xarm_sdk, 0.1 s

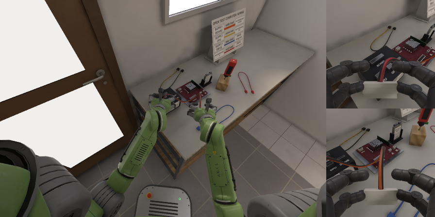R 531 -151 1022, 85 -2 -53, -2 -100 0, 31, tips 18 -23 130, 18 23 130, -18 31 132, -18 -31 132. L 564 48 1037, 87 -4 -49, -4 -100 1, 31, tips 18 23 131, 18 -24 130, -18 -32 132, -18 31 132. Base. Camera 103 6 1587, 58 5 -81, 9 -100 0
right.set_servo_cartesian([531.1, -151.0, 1022.2, -179.9, -57.8, -1.2])
right.set_gripper_position(208)
right.move_thumb(18.4, -23.5, 130.2)
right.move_index(18.4, 23.3, 130.4)
right.move_middle(-18.4, 31.4, 131.9)
right.move_ring(-18.4, -31.5, 131.9)
left.set_servo_cartesian([564.0, 47.9, 1036.9, 179.2, -60.4, -1.4])
left.set_gripper_position(209)
left.move_thumb(18.4, 23.3, 130.9)
left.move_index(18.4, -23.7, 130.2)
left.move_middle(-18.4, -31.5, 132.2)
left.move_ring(-18.4, 31.3, 131.8)
base.move(0.0, 0.0, 0.0)

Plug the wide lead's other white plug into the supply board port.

right.set_servo_cartesian([537.2, -144.7, 1032.6, -179.7, -72.4, -1.0])
right.move_index(18.4, 23.6, 130.3)
right.move_middle(-18.4, -3.0, 113.3)
right.move_ring(-18.4, 3.3, 112.3)
left.set_servo_cartesian([587.7, 59.1, 1041.4, 178.8, -74.4, 1.0])
left.move_thumb(18.4, 23.6, 131.3)
left.move_index(18.4, -23.6, 130.3)
left.move_middle(-18.4, 3.5, 113.3)
left.move_ring(-18.4, -3.5, 113.2)
base.move(0.0, 0.2, 0.0)
